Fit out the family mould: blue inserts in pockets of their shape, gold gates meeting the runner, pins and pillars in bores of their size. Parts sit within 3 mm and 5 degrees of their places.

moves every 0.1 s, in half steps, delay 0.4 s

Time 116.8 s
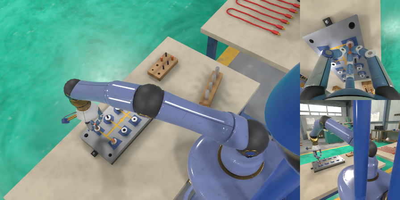C557 R415760390501600499500501600006t500489646i509505646m490506646e483669355

R500516500
R502520500
R502518500
R500514500
R500508500
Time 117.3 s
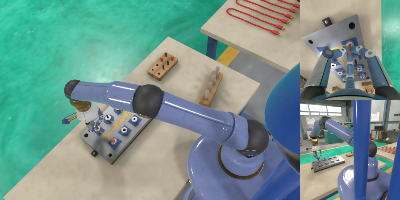C557 R415761389501600499500501600006t500489646i509505646m490506646e482669355

R500506500
hold
hold
Rt500511494i487493492m514491491
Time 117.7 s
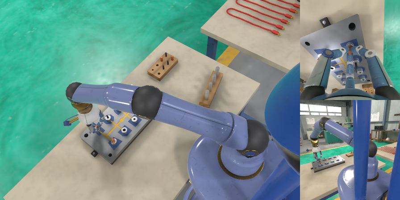C557 R415765390501600499500501600006t500489646i509505646m490506646e482671355

R500504500t500504498i495497497m505497497
Rt500499500i501500500m499500500
R500502500t500499500i501501500m499501500
R500500500t500498500i501501500m499501500
R500494500t500498500i502501500m498501500
R502484500t500494500i506503500m495503500
R502474502t500489500i510506500m491505500
R507472507i510505500
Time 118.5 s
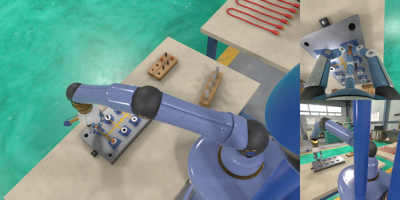C557 R415765390501600499500501600010t500487647i510506647m488507647e481671355

R515474521500502500500
R537482548500504500500
R557492576500506500500i501501500
R572500595500508500500e522480538
